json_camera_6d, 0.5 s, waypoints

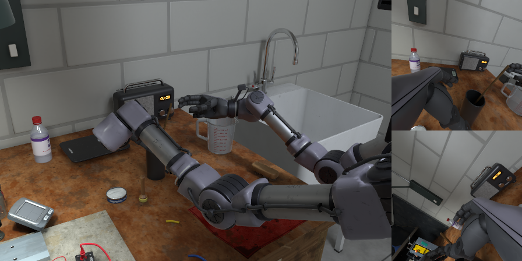R -27 -80 1187, -82 19 -54, -58 -32 75, 52, tips 15 13 124, 23 80 125, 5 80 125, -11 40 66, -27 38 60. L -166 37 1088, 50 41 76, 69 35 -64, 96, tips 15 12 123, 26 -105 124, 5 -106 125, -16 -106 122, -40 -102 103. Base. Camera 659, 3 -90 -43
{"right": {"position": [-0.027, -0.080, 1.187], "rotation": [0.028, -0.929, -0.370, -0.577, -0.317, 0.753], "gripper": 0.052, "thumb": [0.015, 0.013, 0.124], "index": [0.023, 0.080, 0.125], "middle": [0.005, 0.080, 0.125], "ring": [-0.011, 0.040, 0.066], "little": [-0.027, 0.038, 0.060]}, "left": {"position": [-0.166, 0.037, 1.088], "rotation": [0.531, -0.840, 0.109, 0.686, 0.350, -0.638], "gripper": 0.096, "thumb": [0.015, 0.012, 0.123], "index": [0.026, -0.105, 0.124], "middle": [0.005, -0.106, 0.125], "ring": [-0.016, -0.106, 0.122], "little": [-0.040, -0.102, 0.103]}, "base": [0.000, 0.000, 0.000]}

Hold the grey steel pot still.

{"right": {"position": [-0.038, -0.069, 1.184], "rotation": [0.085, -0.947, -0.311, -0.572, -0.302, 0.763], "gripper": 0.052, "thumb": [0.015, 0.013, 0.124], "index": [0.024, 0.080, 0.126], "middle": [0.005, 0.080, 0.125], "ring": [-0.011, 0.040, 0.066], "little": [-0.027, 0.038, 0.060]}, "left": {"position": [-0.158, 0.031, 1.115], "rotation": [0.525, -0.838, 0.146, 0.700, 0.328, -0.635], "gripper": 0.096, "thumb": [0.015, 0.012, 0.123], "index": [0.026, -0.105, 0.124], "middle": [0.005, -0.106, 0.125], "ring": [-0.016, -0.106, 0.122], "little": [-0.040, -0.102, 0.103]}, "base": [0.000, 0.000, 0.000]}
